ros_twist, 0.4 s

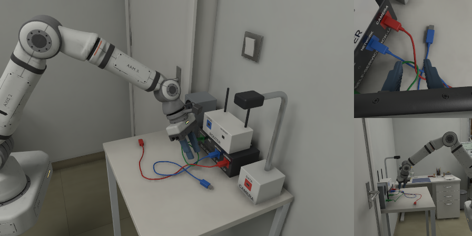R 692 -64 77, 37 -32 -87, -67 -74 -1, 35. Camera 476 -758 605, 19 85 -48, 98 -19 4

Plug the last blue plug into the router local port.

twist: {linear: {x: 0.007, y: -0.110, z: -0.016}, angular: {x: -0.01, y: -0.02, z: -0.45}}
gripper: {position: 0.035}
